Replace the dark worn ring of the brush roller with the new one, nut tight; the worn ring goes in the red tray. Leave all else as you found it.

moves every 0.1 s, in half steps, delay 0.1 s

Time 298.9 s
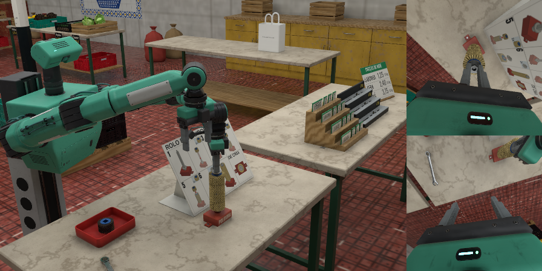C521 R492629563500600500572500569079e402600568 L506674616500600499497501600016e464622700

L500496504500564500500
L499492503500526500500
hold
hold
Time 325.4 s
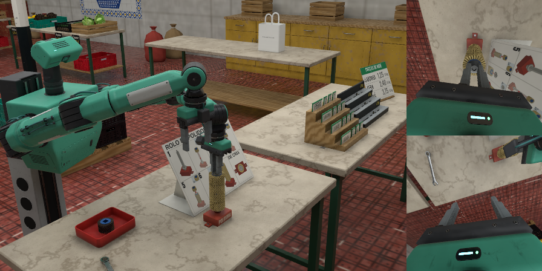C521 R492629563500600500572500569079e402600568 L506675616500600499433500574016e464622700

L498498505500530500500
L498498505500530500500
L498498505500530500500
L498498505500530500500
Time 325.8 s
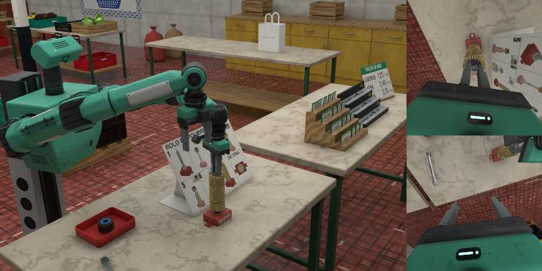C521 R492629563500600500572500569079e402600568 L506675616500600499450501586016e464622700

L498498505500524500500
L498498505500516500500
L498498505500512500500
L497498504501512502500
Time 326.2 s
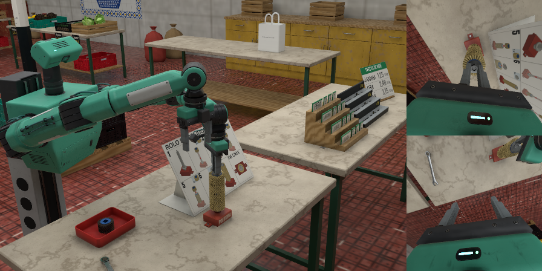C521 R492629563500600500572500569079e402600568 L506675616500600499462501593016e464622700

L497498504500498500500
hold
hold
hold
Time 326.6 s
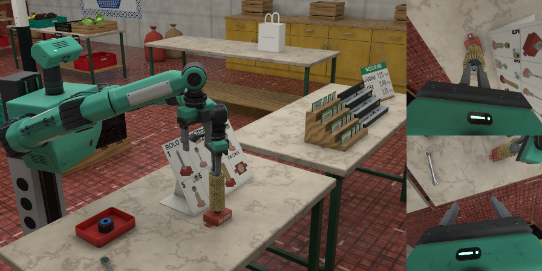C521 R492629563500600500572500569079e402600568 L506675616500600499463501593016e464623700

hold
L497496504500498500518
L497492504500498500534
L497474504
L499454507500498500540
L506434522500496500540
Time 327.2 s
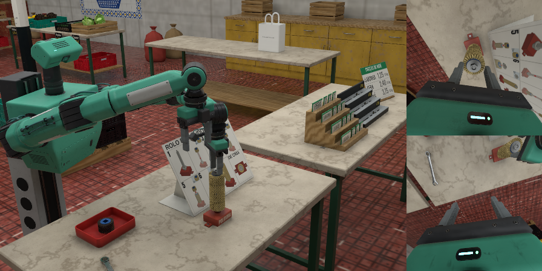C521 R492629564500600500572500569079e402600568 L506673616500600499462501592050e464622700

L515424542500492500539
L525430568500488500500
L530444588500484500500
L534452597501482502500
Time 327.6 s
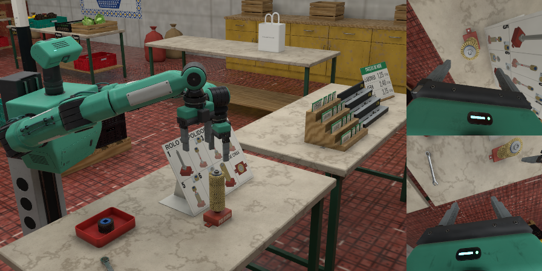C521 R492629563500600500572500569079e402600568 L509659624500600499457501590110e464615706

L535454594500482500500
L533456590500484500500
L531458585502484499500
L522468567502488499500
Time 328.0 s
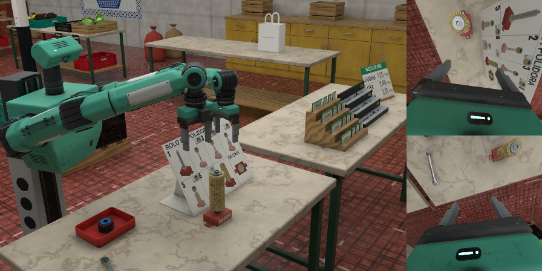C521 R492629564500600500572500569079e402600568 L517650643500600499446501584110e467610721

L515480546500492500500
L507488523
hold
hold
